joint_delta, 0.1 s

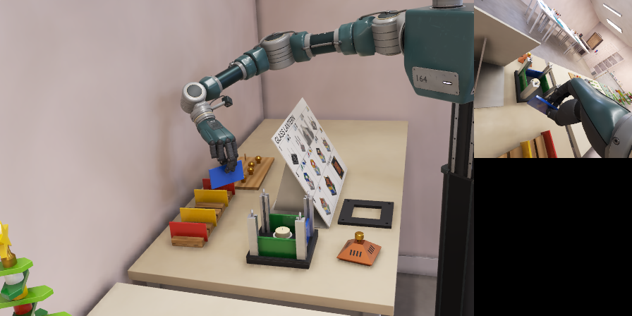R joints 76 60 -91 66 137 -77 -102, 537 -306 196, 4 18 -98, -9 98 17, 2, tips 15 38 124, 24 55 126, 6 55 125, -10 43 56, -22 42 51. Torso joints 820. Base. Camera 1127 817 714, -45 -82 -36, -85 51 -9

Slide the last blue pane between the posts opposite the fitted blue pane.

R541409481452522360413499t501510496i499494498m500496498r500500500l500500500 T497 B500500500
